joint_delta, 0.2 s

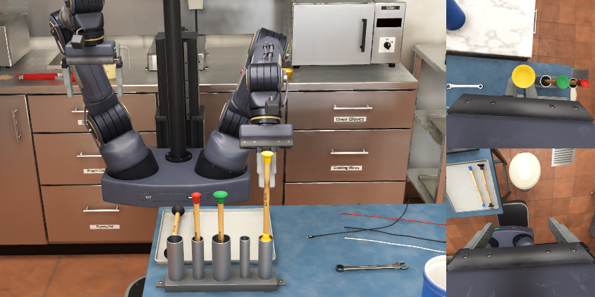R joints -29 18 0 59 -19 112 23, 418 -154 376, 0 0 -100, 0 -100 0, 110. L joints -8 34 -3 55 -22 62 6, 676 249 256, 52 1 -86, 1 -100 0, 11. Torso joints 472. Base. Camera 1844 174 847, -92 -1 -40, -1 100 -1

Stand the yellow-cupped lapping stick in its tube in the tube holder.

L505498498531499471505489 B500500500
